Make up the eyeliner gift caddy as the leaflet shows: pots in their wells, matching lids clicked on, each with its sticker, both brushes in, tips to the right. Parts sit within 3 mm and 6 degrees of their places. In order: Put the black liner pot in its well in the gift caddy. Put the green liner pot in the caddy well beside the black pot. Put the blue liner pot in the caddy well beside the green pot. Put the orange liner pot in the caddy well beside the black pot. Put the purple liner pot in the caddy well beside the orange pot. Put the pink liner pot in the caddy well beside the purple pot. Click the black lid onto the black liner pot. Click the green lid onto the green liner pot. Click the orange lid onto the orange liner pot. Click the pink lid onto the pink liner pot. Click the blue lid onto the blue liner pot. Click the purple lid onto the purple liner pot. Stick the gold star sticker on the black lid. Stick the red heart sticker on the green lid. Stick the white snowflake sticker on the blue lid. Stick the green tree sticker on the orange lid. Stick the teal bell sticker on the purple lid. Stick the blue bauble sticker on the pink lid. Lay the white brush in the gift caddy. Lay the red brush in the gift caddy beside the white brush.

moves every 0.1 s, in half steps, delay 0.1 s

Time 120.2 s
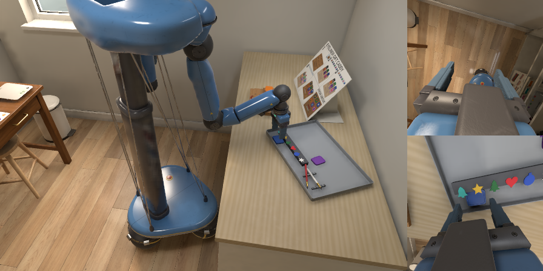C542 R589738515508600501524499403065e510709509 L412721672495596528599508490094e426710590

R500508500499500504500
R500502500
R500500500
hold
hold
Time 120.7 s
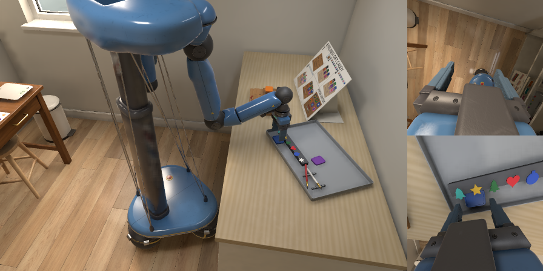C542 R589740515505600500523499403065e511708509 L412721672495596528599508490094e426710590

R500520500499498504500
R498538500500496510500
R498534500
R500522498500498502500
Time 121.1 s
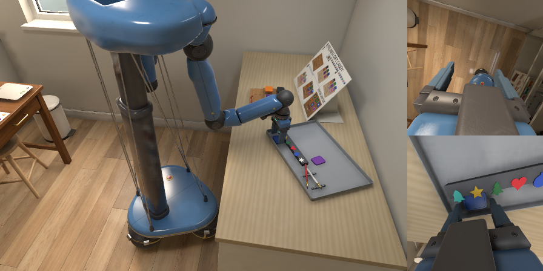C542 R589745515500600500525500403065e512708509 L412721672495596528599508490094e426710590

R500516500
R500508500
hold
R500500500
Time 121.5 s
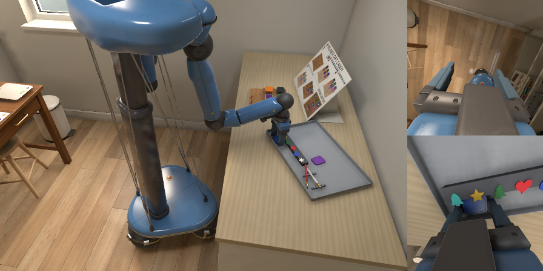C542 R589748515500600500525500403065e511708509 L412721672495596528599508490094e426710590

R500500500500500500479
hold
hold
hold
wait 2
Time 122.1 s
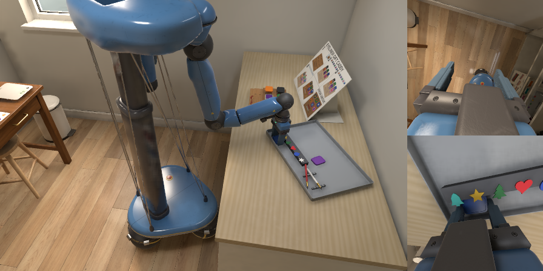C542 R589748515500600500525500403055e511708509 L412721672495596528599508490094e426710590

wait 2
R500504500
R500508500
R500512500
R500514500500502502500
R498514502500508502500
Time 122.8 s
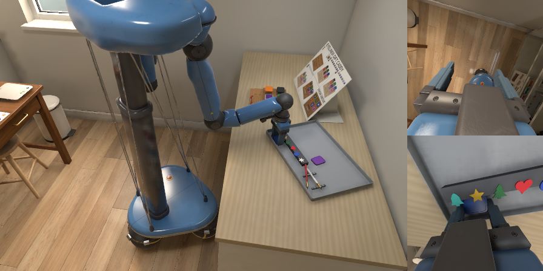C542 R589748515501600500525500403055e511708509 L411721672495596528599508490094e426710590

R496514501500516502500
R493516503502520502500
R491514502502524502500
R491514502500526502500
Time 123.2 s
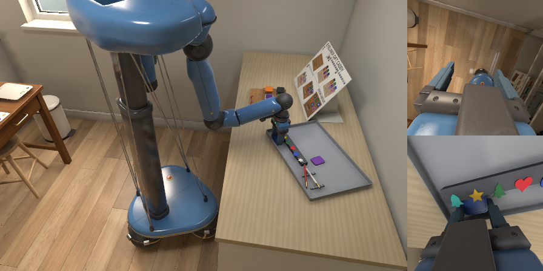C542 R588748515501600500518500402056e511708509 L412722672495596528599508490094e426710590

R493514503500524502500
R496512501500516500500
hold
hold
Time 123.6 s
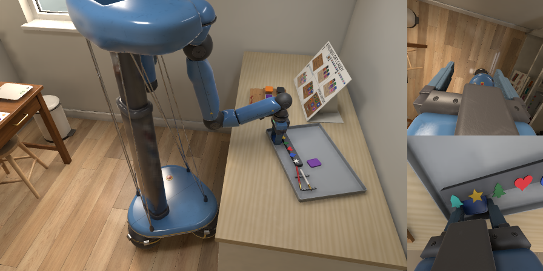C542 R587748516500600500506500400055e510709509 L412722672495596528599508490094e426710590

hold
hold
hold
hold
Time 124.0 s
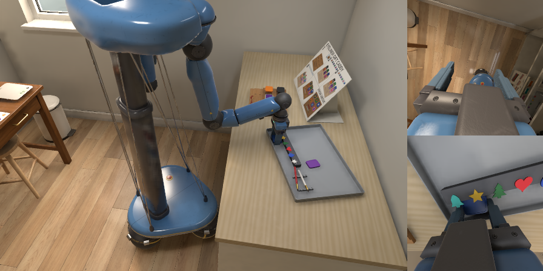C542 R587748516500600500504500400055e510709509 L411722672495596528599508490094e426710590

R500514500
R500510500
R500502500
R499500496500504500500
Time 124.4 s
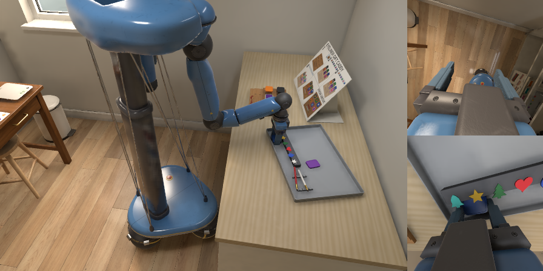C542 R587748516500600500503500400055e510709509 L412722672495596528599508490094e426710590

R500500490500508500500
R499500484500512500500
R496500479500516500500
R497500475500518500500
